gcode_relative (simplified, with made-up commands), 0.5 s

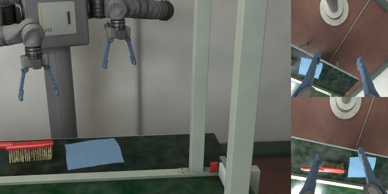R 513 -192 179, 0 0 -100, 0 100 0, 124. L 459 176 249, 0 0 -100, 0 100 0, 124. Camera 1919 -401 649, -85 41 -34, 44 90 -1

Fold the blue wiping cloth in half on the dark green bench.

T1 G91 G1 X18.9 Y12.5 Z-14.2 A2.1 B-1.1 C9.9 S91.0
T2 G91 G1 X28.4 Y-20.1 Z-21.5 A-1.0 B0.5 C9.9 S91.0
